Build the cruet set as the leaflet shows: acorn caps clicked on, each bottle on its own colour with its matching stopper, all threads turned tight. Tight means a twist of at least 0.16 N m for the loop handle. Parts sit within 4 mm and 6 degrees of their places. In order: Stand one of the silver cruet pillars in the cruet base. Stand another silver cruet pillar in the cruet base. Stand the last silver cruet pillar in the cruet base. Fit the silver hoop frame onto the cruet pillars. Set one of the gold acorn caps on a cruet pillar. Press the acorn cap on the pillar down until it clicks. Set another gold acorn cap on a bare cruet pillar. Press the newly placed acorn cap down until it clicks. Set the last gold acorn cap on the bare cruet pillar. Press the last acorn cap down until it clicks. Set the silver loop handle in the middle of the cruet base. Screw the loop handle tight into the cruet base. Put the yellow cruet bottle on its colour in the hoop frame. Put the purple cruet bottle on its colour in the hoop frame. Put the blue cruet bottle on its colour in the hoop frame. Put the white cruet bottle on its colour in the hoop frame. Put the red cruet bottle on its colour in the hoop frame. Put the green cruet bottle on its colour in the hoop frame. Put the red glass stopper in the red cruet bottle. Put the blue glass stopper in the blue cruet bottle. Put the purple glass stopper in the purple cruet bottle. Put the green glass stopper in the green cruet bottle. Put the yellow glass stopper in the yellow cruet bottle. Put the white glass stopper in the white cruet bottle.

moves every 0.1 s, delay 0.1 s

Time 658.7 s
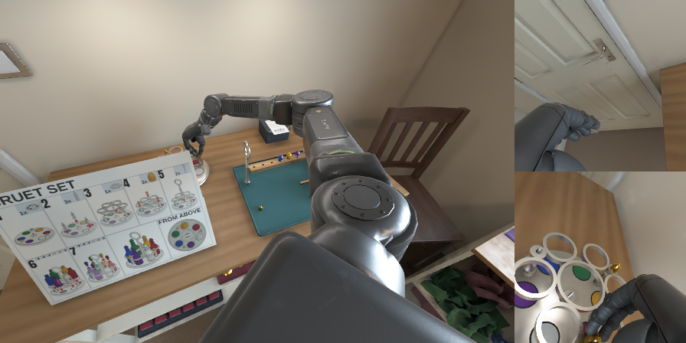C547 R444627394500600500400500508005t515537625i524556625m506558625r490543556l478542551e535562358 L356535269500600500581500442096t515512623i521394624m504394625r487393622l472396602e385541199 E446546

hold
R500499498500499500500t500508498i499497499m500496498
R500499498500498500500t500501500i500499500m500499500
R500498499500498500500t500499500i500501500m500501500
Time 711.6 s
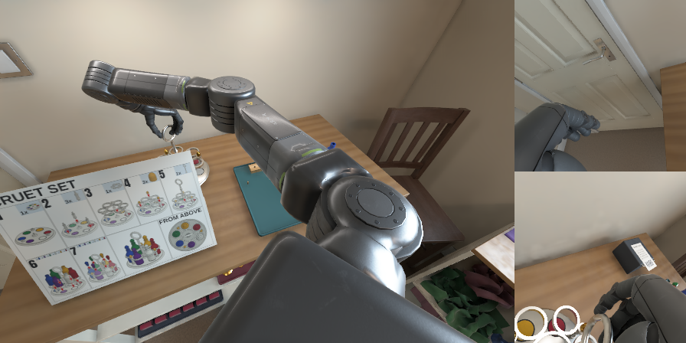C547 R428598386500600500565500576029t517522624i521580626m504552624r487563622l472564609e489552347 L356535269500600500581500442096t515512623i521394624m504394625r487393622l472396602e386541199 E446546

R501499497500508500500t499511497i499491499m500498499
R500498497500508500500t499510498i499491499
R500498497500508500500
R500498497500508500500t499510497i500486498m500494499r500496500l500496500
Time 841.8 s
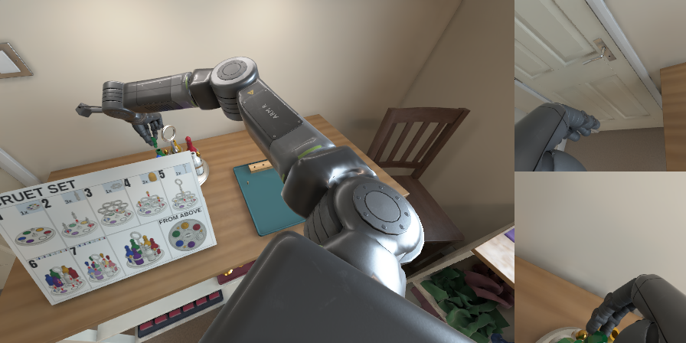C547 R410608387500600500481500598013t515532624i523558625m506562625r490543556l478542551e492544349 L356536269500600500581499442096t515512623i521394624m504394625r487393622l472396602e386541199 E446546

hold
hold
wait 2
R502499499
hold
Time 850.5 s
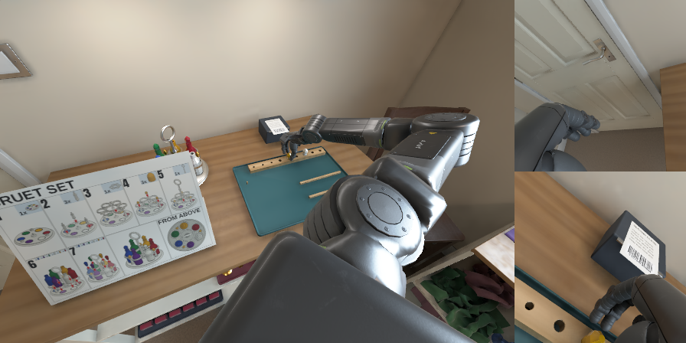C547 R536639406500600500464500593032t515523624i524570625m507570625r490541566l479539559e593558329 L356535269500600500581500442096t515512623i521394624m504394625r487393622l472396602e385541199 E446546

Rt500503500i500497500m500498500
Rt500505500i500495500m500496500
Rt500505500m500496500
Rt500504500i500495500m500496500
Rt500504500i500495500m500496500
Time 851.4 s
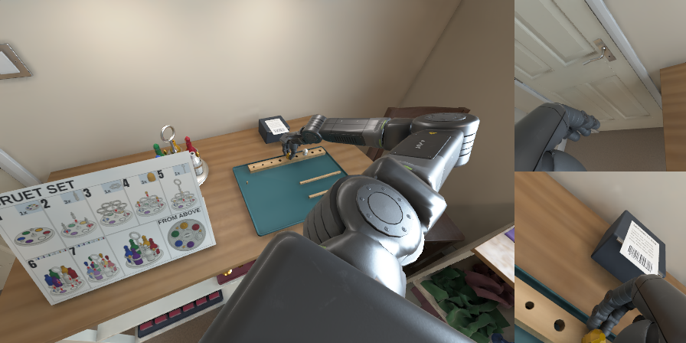C547 R536639406500600500464500593016t515531625i524560626m507562625r490541566l479539559e593558329 L356535269500600500581500442096t515512623i521394624m504394625r487393622l472396602e385541199 E446546

Rt500508498i499498499m500499499r500500499l500500499
Rt501514496i499497498m500498498r500500497l500500497
Rt501513496i499495498m500496498l501500497
Ri499494498m500494498r500500497
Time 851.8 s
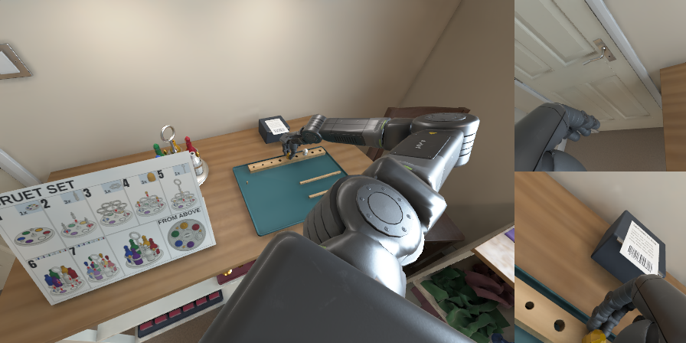C547 R536639406500600500464500593014t515532624i524560625m506563625r490540564l478539558e593558329 L356535269500600500581500442096t515512623i521394624m504394625r487393622l472396602e385541199 E446546

R499497499r500500497l501501498
R499494499l501501498
R499489499m499494498r500500497l500500498
R498484500l500500498
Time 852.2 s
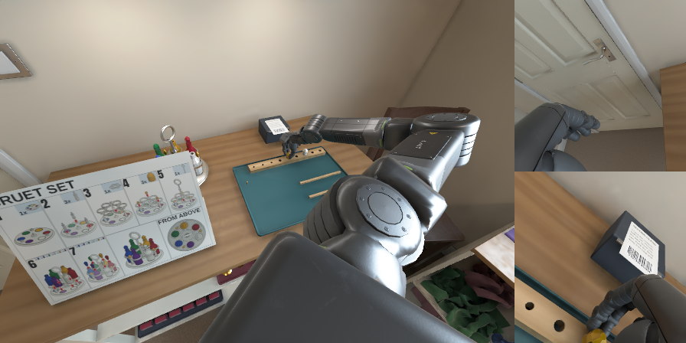C547 R536638406500600500465500593013t515533624i524560625m507562625r490541561l479540555e594558329 L356535269500600500581500442096t515512623i521394624m504394625r487393622l472396602e385541198 E446546

R489479502500501500500r500501497l500500498
R477476504500502500500
R462479507500503500500r500501498l500501498
R453484510500504500500
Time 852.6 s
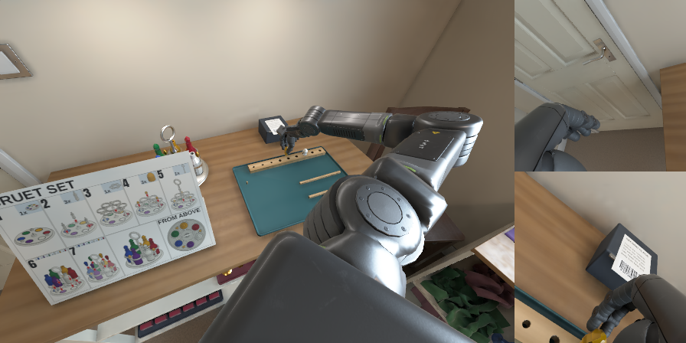C547 R530629407500600500466500594013t515533624i524560625m506562625r490541558l479540553e590557333 L356535269500600500581500442096t515512623i521394624m504394625r487393622l472396602e385541199 E446546

R448488512500505499500
R448488511500505499500r500501499l500501499
R448488510500506500500
R449488510500506500500
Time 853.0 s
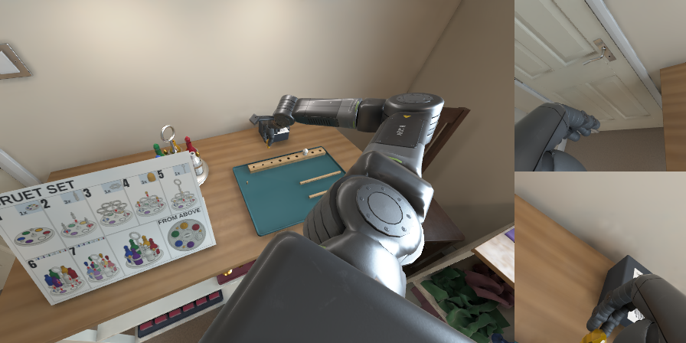C547 R509625412501600500473500596013t515533624i524560625m506562625r490542556l478542551e575553346 L356535269500600500581500442096t515512623i521394624m504394625r487393622l472396602e385541198 E446546

R449488510500506500500e455488526
R450488510501507500500e452488523
R449487510501507500500e449488519
R449488510500507500500e446491516
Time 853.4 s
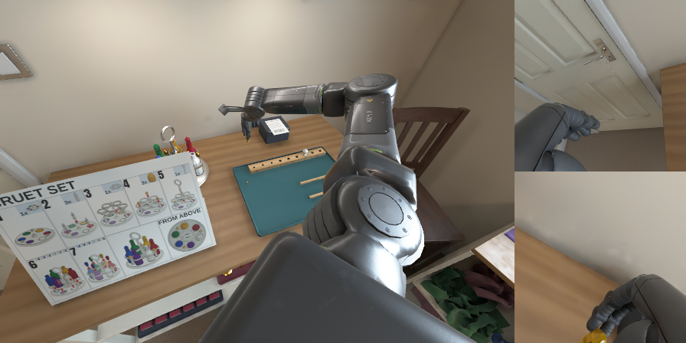C547 R487620417500600500483500599013t515533624i524560625m506562625r490542556l478542551e555549355 L356535269500600500581500442096t515512623i521394624m504394625r487393622l472396602e385541198 E446546

R449487508500507500500e447491511
R449488505501507500500e445494508
R449487500501506500500e447496504
R449487495500506500500e448497500
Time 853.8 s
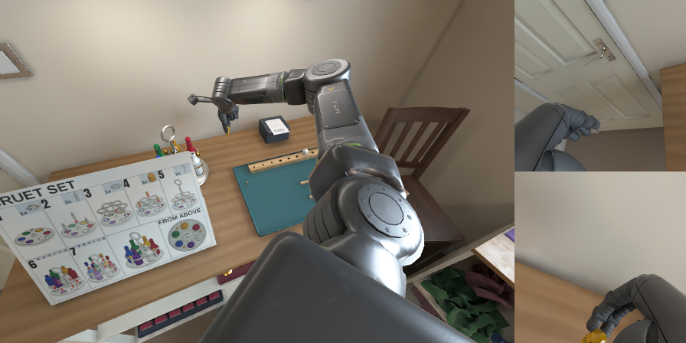C547 R465616420501600500493500600013t515533624i524560625m506562625r490542556l478542551e532546359 L356535269500600500581500442096t515512623i521394624m504394625r487393622l472396602e385541198 E446546

R450487489500506500500e449497497
R450487484501506500500e450498494
R453488479501506500500e455497491
R454487475501506500500e457496488
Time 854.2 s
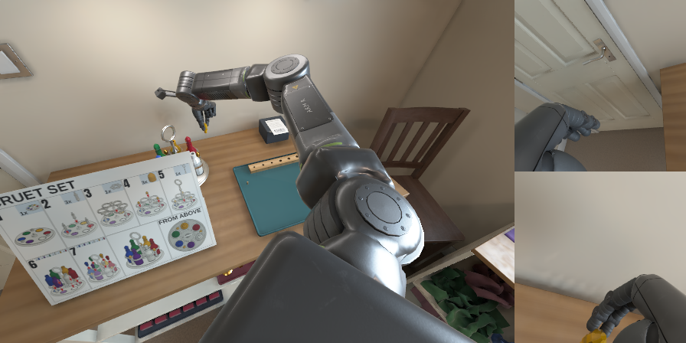C547 R444611415501600500502500600013t515533624i524560625m506562625r490542556l478542551e512545356 L356536269500600500581500442096t515512623i521394624m504394625r487393622l472396602e385541198 E446546

R456487473500505500500e458497486
R458488473500504500500e459498484
R464493476500503500500
R471498480
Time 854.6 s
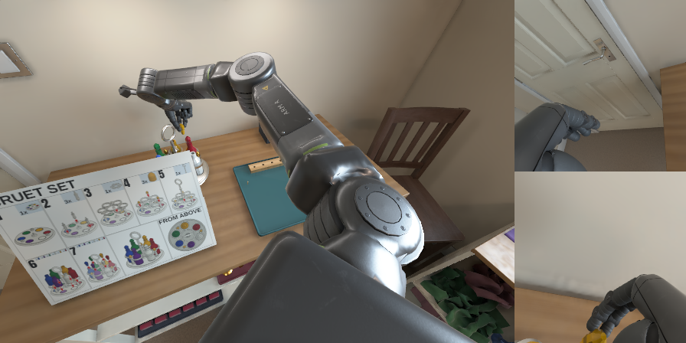C547 R428607406500600500508500600013t515533624i524560625m506562625r490542556l478542551e499543352 L356535269500600500581500442096t515512623i521394624m504394625r487393622l472396602e386540198 E446546

R484499489t500510497r499501500
R496499496
hold
R502499500500500501500
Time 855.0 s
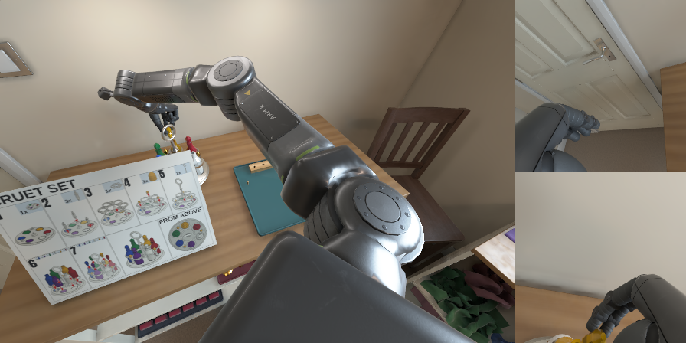C547 R420606400501600500509500600013t515532624i524560625m506562625r489543556l478542551e491544349 L356535269500600500581500442096t515512623i521394624m504394625r487393622l472396602e386540198 E446546

hold
hold
R501501499
R501503499
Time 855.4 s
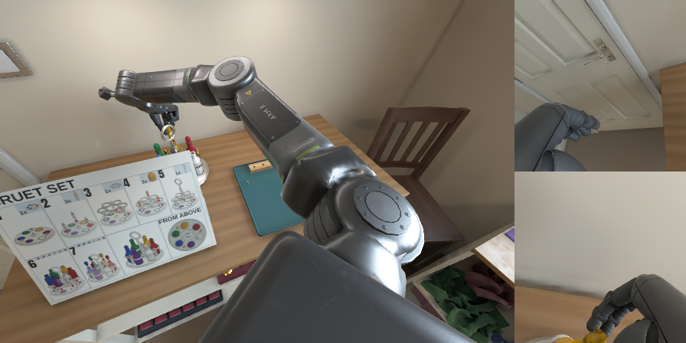C547 R419606401500600500509500600013t515532624i524560625m506562625r489543556l478542551e491544349 L356535269500600500581500442096t515512623i521394624m504394625r487393622l472396602e386540198 E446546

R501505499
R500504499
R500504499
R501504499
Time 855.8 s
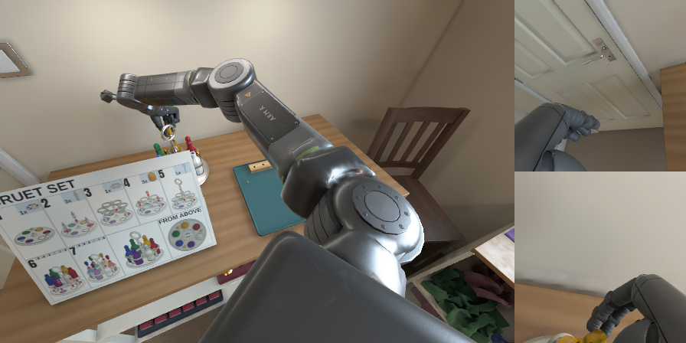C547 R419609401500600500509500600013t515532624i524560625m506562625r489543556l478542551e491545349 L356535269500600500581500442096t515512623i521394624m504394625r487393622l472396602e386540198 E446546

R501505499
R502504500
R502504500
R502504500
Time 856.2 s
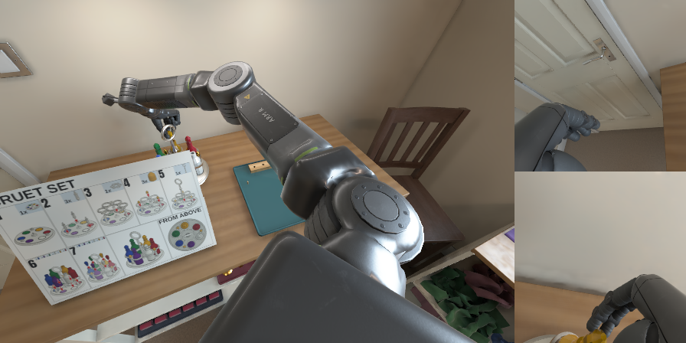C547 R420611401500600500509500600013t515532624i524560625m506562625r489543556l478542551e491547349 L356535269500600500581500442096t515512623i521394624m504394625r487393622l472396602e386540198 E446546

R501504499
R501503499
R501503498
R501504499
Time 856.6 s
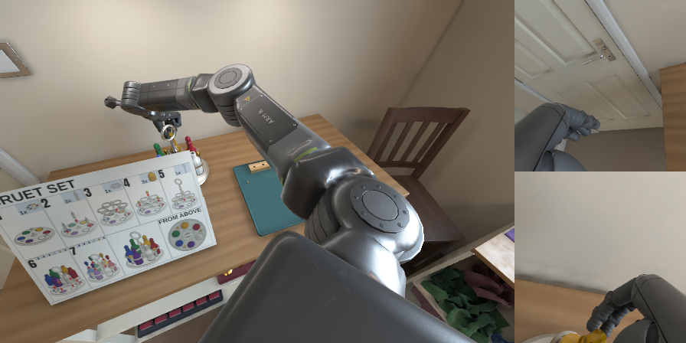C547 R420613401500600500509500600013t515532624i524560625m506562625r489543556l478542551e491548349 L356535269500600500581500442096t515512623i521394624m504394625r487393622l472396602e386540198 E446546

R501504499
R500502499
hold
hold
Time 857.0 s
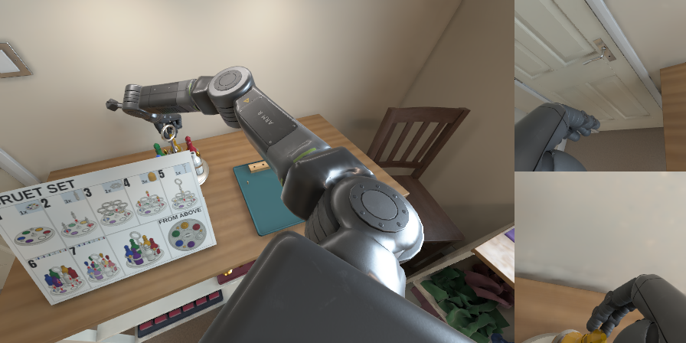C547 R420615401500600500509500600013t515532624i524560625m506562625r489543556l478542551e491549349 L356535269500600500581500442096t515512623i521394624m504394625r487393622l472396602e386540198 E446546

R501500499
Rt500508498i499496499m500495498
Rt500503499i500498499m500498499
R501500499500498500500t500499500i500501500m500501500
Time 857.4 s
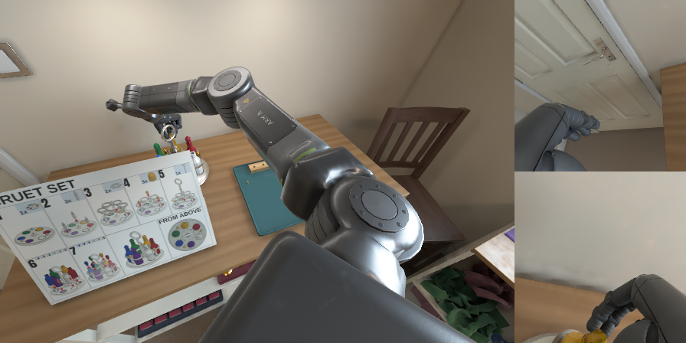C547 R420615401500600500509500600014t514532624i524560625m506562625r489543556l478542551e491549349 L356535269500600500581500442096t515512623i521394624m504394625r487393622l472396602e386540199 E446546

R501499499t500499500i500502500m500502500
R501498499500498500500t500499500i500502500m500502500
R501497499t500498500i500503500m500503500
R501494499t500495500i500506500m500505500r500500501l500500501
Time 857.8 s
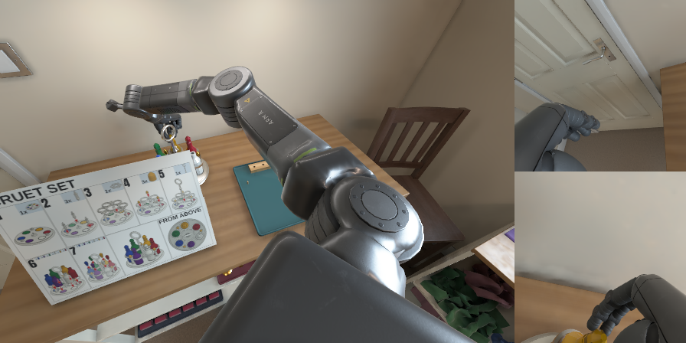C547 R420615401500600500507500600018t514530624i524562625m506564625r489543556l478542551e492549349 L356535269500600500581500442096t515512623i521394624m504394625r487393622l472396602e386540198 E446546

R502480500t500494500i500508500m500506500r500498503l500498504
R505465502r500499503l500499503e506481501
R516457509t501497500r500498506l501498505e516476505
R530460517500499500500r500500504l501500503
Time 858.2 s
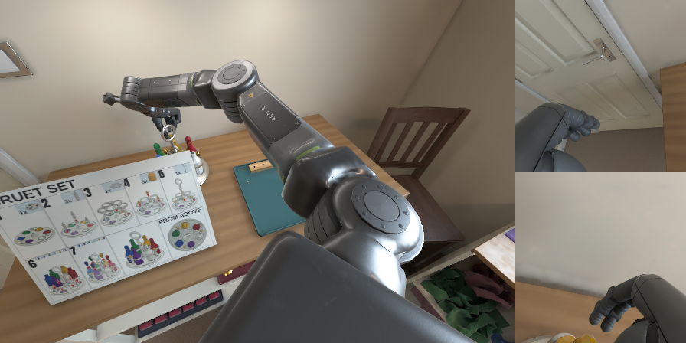C547 R421606402500600500506500600030t514524624i524569625m506570625r490542559l478541554e495542350 L356535269500600500581500442096t515512623i521394624m504394625r487393622l472396602e386540198 E446546

R541475523500497500500r500500504l500500503
R546491527500496500500r500500502l500500502
R548504526500496500500r500500502
R548510523500496500500e542503509
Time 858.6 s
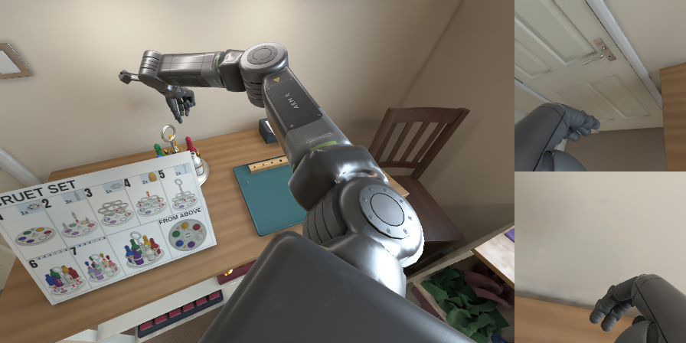C547 R438598412500600500502500600032t515523624i524570625m506570625r490541564l478540558e513540356 L356535269500600500581500442096t515512623i521394624m504394625r487393622l472396602e385541198 E446546

R550514518500495500500r500500501l501500501
R551515513500495500500r500499501
R553515509500495500500
R553515505500495500500l500499501
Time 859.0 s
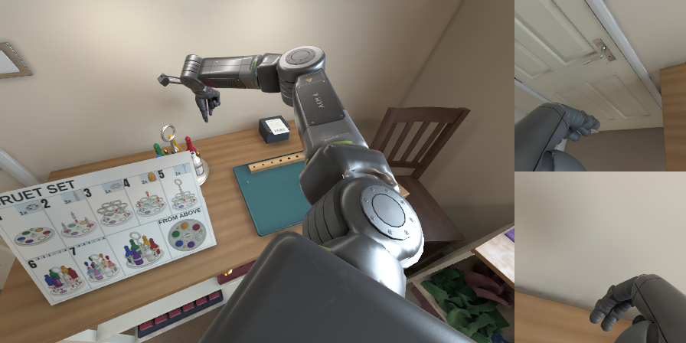C547 R459604420500600500495500600032t515523624i524570625m506570625r490541565l478540559e533543359 L356535269500600500581500442096t515512623i521394624m504394625r487393622l472396602e386541198 E446546

R553515501500494500500
R554515497500494500500
R553514495500494500500l501500500
R553514493500494500500
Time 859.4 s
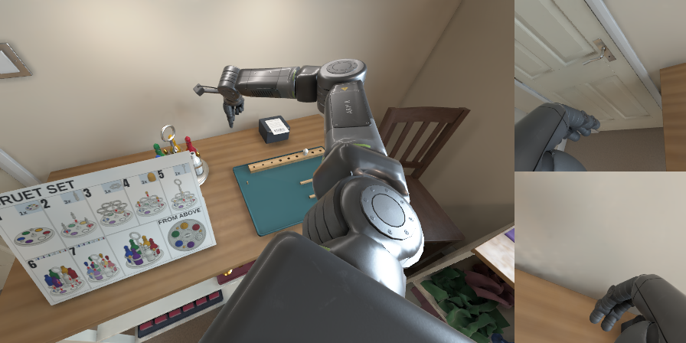C547 R481611420500600500487500599032t515523624i524570625m506570625r490540566l478539560e555548355 L356535269500600500581500442096t515512623i521394624m504394625r487393622l472396602e385541198 E446546

R553513493500494500500
R553511493500495500500
R554510493500495500500
R553510492500495500500
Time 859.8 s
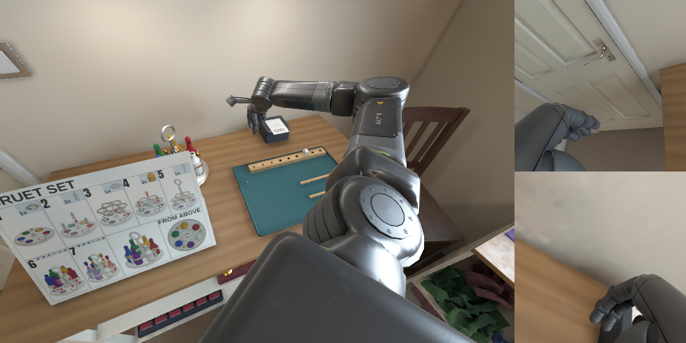C547 R504617418500600500479500598032t515523624i524570625m506570625r490540566l479539560e574553346 L356535269500600500581500442096t515512623i521394624m504394625r487393622l472396602e385541198 E446546

R554510492500495500500e536513472
R553510492499495500500e532514472
R552510493499495500500e529515471
R552510493500495500500
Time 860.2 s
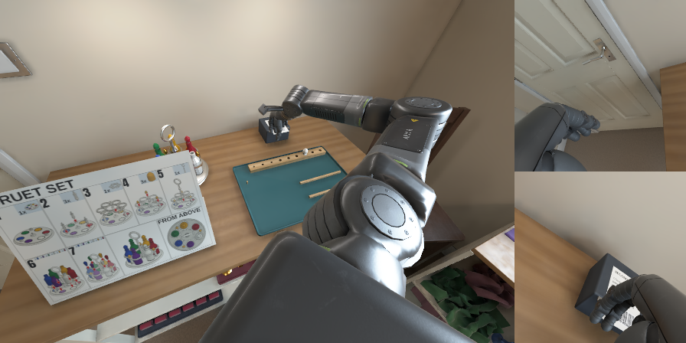C547 R527622416500600500471500596032t515523624i524570625m506570625r490540566l479539560e589558334 L356535269500600500581500442096t515512623i521394624m504394625r487393622l472396602e385540198 E446546

R553511493500496499500
R552512493500497499500
R543513494500497500500
R533513495
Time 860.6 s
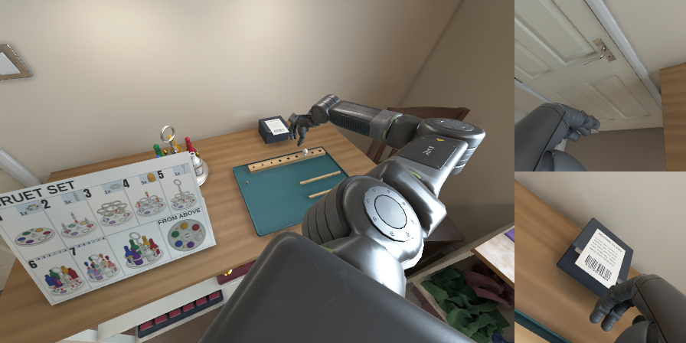C547 R548627413500600500466500594032t515523624i524570625m506570625r490540566l479539560e597561324 L356536269500600500581500442096t515512623i521394624m504394625r487393622l472396602e385541198 E446546

R518508498
R506503499
hold
hold
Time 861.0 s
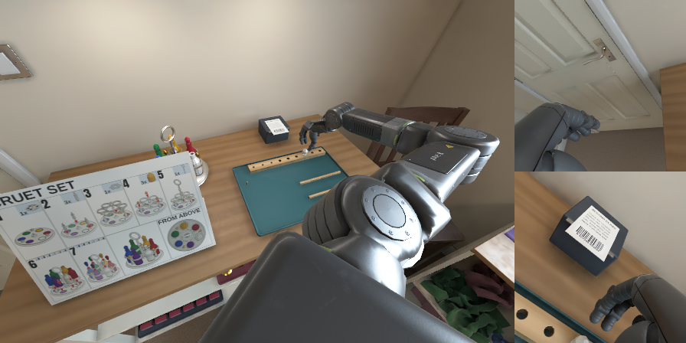C547 R555631413500600500465500594032t515523624i524570625m506570625r490540566l479539560e598562323 L356535269500600500581500442096t515512623i521394624m504394625r487393622l472396602e385541198 E446546

R498507499e499505500
R498515499e497506503
R498518500501500500500e496501506
R499516500e496500506
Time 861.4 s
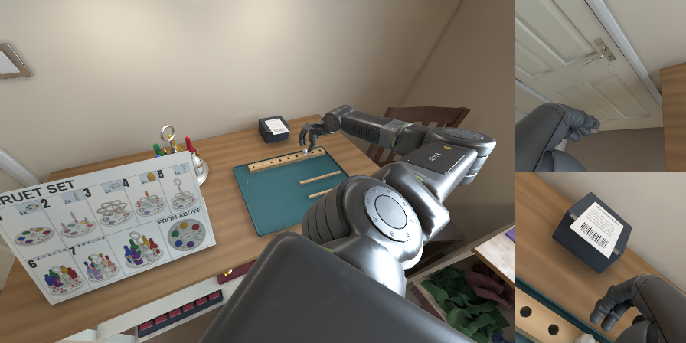C547 R555635413500600500465500594032t515523624i524570625m506570625r490540566l479539560e597563324 L356535269500600500581500442096t515512623i521394624m504394625r487393622l472396602e385541199 E446546

R499510499
R499502499
hold
hold
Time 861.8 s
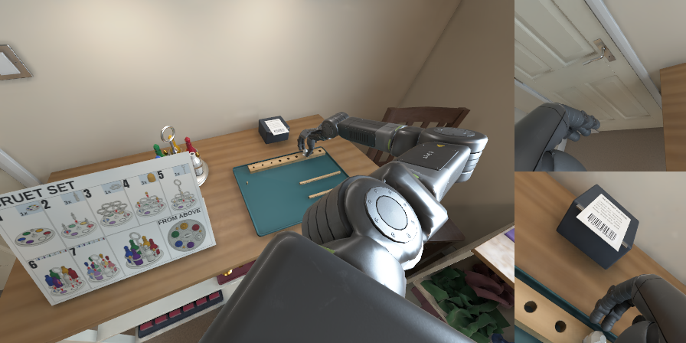C547 R555639413500600500465500594032t515523624i524570625m506570625r490540566l479539560e596563324 L356536269500600500581500442096t515512623i521394624m504394625r487393622l472396602e385541198 E446546

Rt500503500i500498500m500498500
Rt500505500i500496500m500496500
Ri500496500
Rt500504500i500496500m500496500
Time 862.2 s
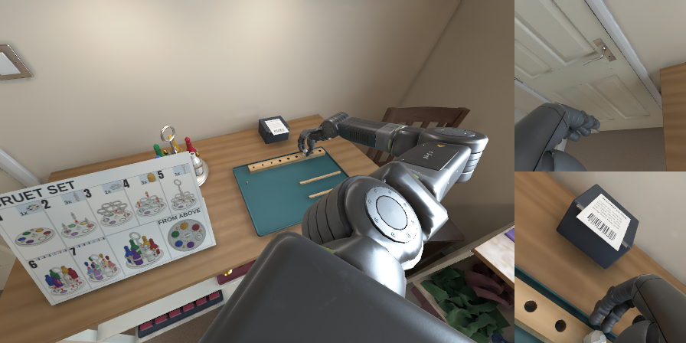C547 R555639413500600500465500594024t515527624i524567625m506567625r490540566l479539560e596563324 L356536269500600500581500442096t515512623i521394624m504394625r487393622l472396602e385541198 E446546

Rt500504500i500496500m500496500
Rt500504500i500496500m500496500
Rt500504500i500496500m501496500
Rt500499500i500496500m501496500
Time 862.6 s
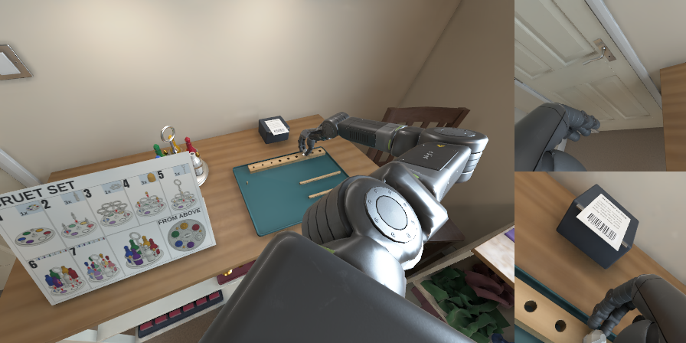C547 R555639413500600500465500594016t515531625i524562625m506563625r490540566l479539560e596563324 L356536269500600500581500442096t515512623i521394624m504394625r487393622l472396602e385541198 E446546

Ri500496500m500501500
Ri500495500
Ri500495500
Rt500504499i499499499m500498499
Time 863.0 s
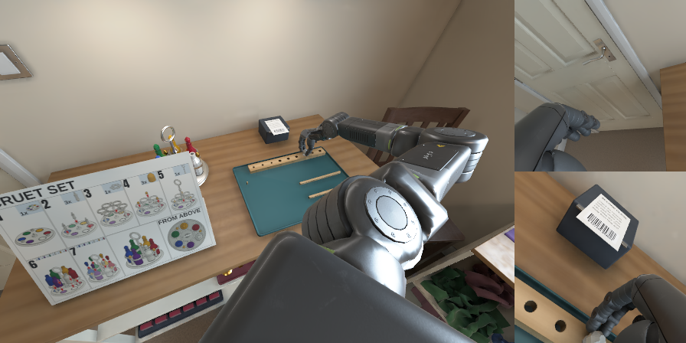C547 R555639413500600500465500594017t515529625i524558626m506564625r490540566l479539560e596563324 L356536269500600500581500442096t515512623i521394624m504394625r487393622l472396602e385541198 E446546

Rt500508498i499499499m500495499r500500498l500500498
Rt500507498m500496499r500500497
Rl501500497
R499497499t501506499i499497499m500497499r500500497
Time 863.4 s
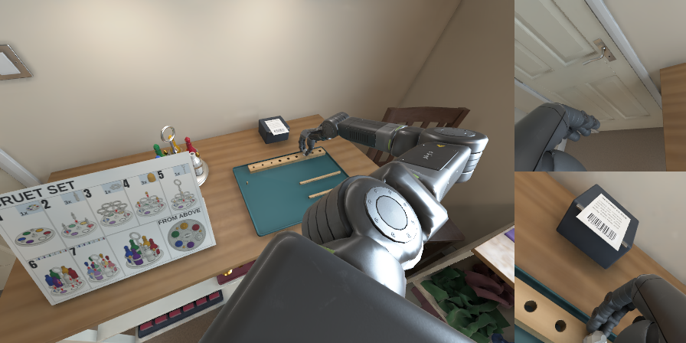C547 R555639413500600500465500594014t515531624i524559625m506562625r490540563l479539557e596563324 L356536269500600500581500442096t515512623i521394624m504394625r487393622l472396602e385541198 E446546

R499494499t501507499i499496499m500496499r500500497l501501498
R499489499l500500498
R497485499r500500497l500500498
R488479497t500508498l500500498
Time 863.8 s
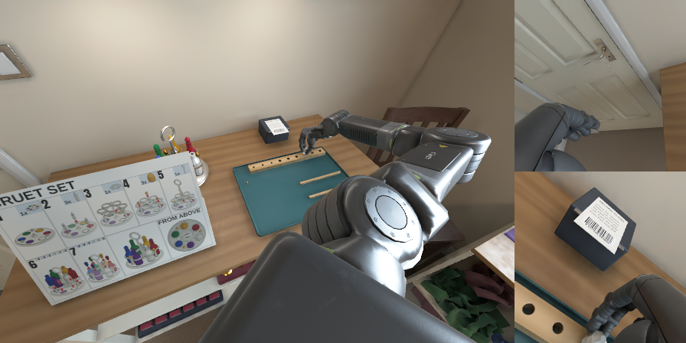C547 R554636413500600500465500594014t515531624i523558625m506562625r490540561l479539555e597563324 L356536269500600500581500442096t515512623i521394624m504394625r487393622l472396602e385541198 E446546

R476475494
R462478490r500501498l500501498
R452483487e493500510
R448487487m500496498
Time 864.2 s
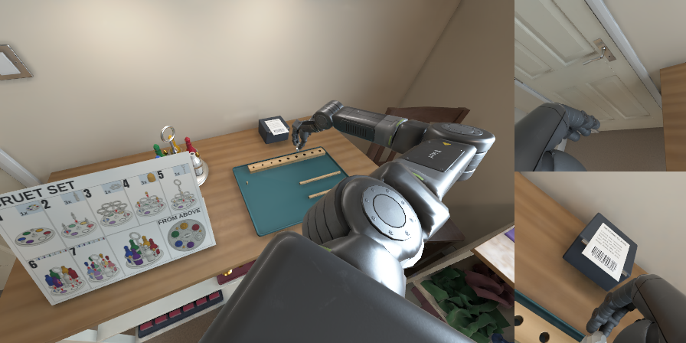C547 R540627409500600501465500594014t515531624i523558625m506562625r490541558l478540552e596561325 L356535269500600500581500442096t515512623i521394624m504394625r487393622l472396602e385541198 E446546

R447487487t501509497i500496498m500495498r500501499l500501499
R447487487t501510497i500495498
R447487486t501511497m499494498r500501499l500501499
R447487486t501509498i499497499m499495498r500501499
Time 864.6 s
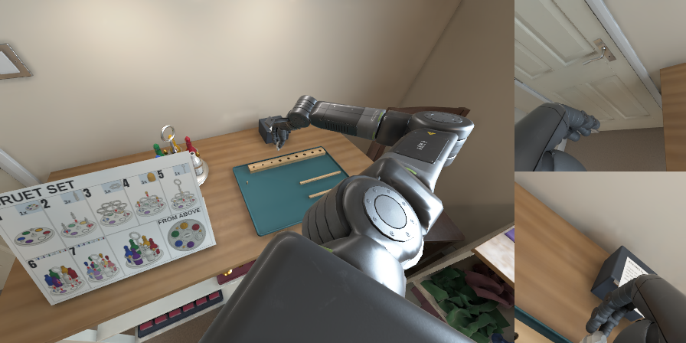C547 R518622403500600501465500594013t515532624i524558625m506562625r490541557l478541551e589558334 L356535269500600500581500442096t515512623i521394624m504394625r487393622l472396602e385541198 E446546

R448487486t501508498
R448487486m500495498r500501499
R447487486499500500500t500507498m500496498
R448487487
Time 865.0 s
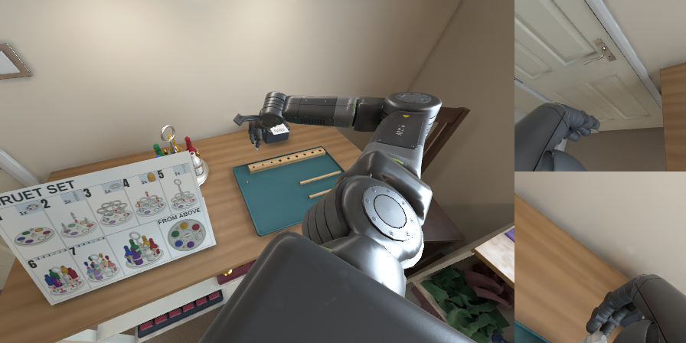C547 R496617398500600500465500594013t515532624i524558625m506562625r490543556l478542551e577554345 L356535269500600500581500442096t515512623i521394624m504394625r487393622l472396602e385541199 E446546

R447487486
R448487486e458486522
R449487486e456483519 Le499499500
R448487486e453483516
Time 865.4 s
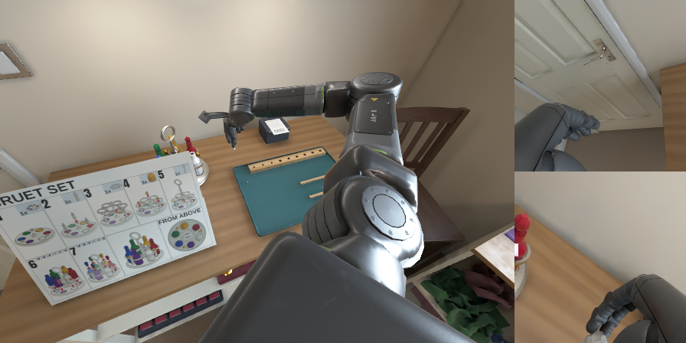C547 R473612392500600500465501594013t515531624i524558625m506562625r490543556l478542551e559548354 L356536269500600500581500442096t515512623i521394624m504394625r487393622l472396602e385541198 E446546

R449487486e452487513
R449487486e450488510
R450487486e450489506 Le501503503
R457491488e456490503
